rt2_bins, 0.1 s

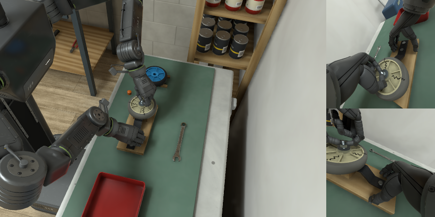R 455 -53 47, 1 37 -93, 100 -1 1, 65, tips 12 0 104, 17 78 106, 3 78 105, -10 78 102, -24 80 90. L 468 60 100, -2 2 -100, -78 62 3, 2, tips 14 -29 90, 15 -50 92, 5 -37 56, -8 -34 51, -17 -33 46. Base. Camera 636 -547 886, -9 60 -79, 98 21 5

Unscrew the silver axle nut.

0 128 128 128 128 128 128 50 128 128 128 128 128 128 128 128 128 128 128 128 128 128 128 128 129 128 127 128 170 255 128 128 128 128 128 128 128 128 127 128 128 127 128 128 127 128 128 128
